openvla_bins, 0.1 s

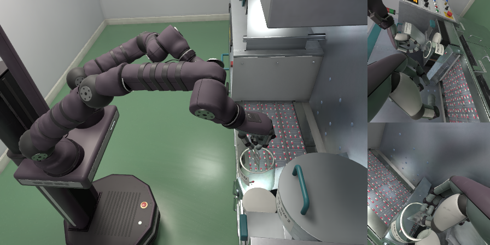R 205 64 758, 22 69 69, 96 -26 -4, 1, tips 15 34 139, 24 49 140, 6 50 140, -9 36 57, -22 35 52. L 114 -102 948, 66 51 56, -21 -59 78, 11, tips 16 -23 121, 16 -62 123, 6 -35 79, -9 -33 70, -22 -32 62. Camera 1822, -9 -71 -70

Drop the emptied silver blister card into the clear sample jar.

129 133 133 128 128 128 0 128 128 128 128 128 128 128 128 128 128 128 128 128 128 128 128 128 128 128 128 128 25 128 128 128 128 128 128 128 128 128 128 128 128 128 128 128
